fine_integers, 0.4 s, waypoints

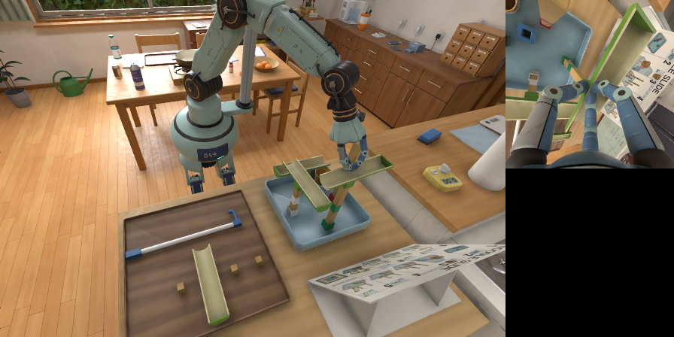R 562 297 286, 38 20 -90, 93 -10 36, 0, tips 0 -10 146, 6 4 146, -5 5 146. Base. Camera 938 -187 773, -65 29 -70, 37 93 5
56229,29682,28632,21576,20242,6398,15,0,-1030,14607,594,412,14579,-455,492,14571,0,0,0

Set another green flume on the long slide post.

56257,29170,27747,21574,20238,6403,960,0,624,13597,-1390,-758,13063,1352,-773,13121,10,1,0
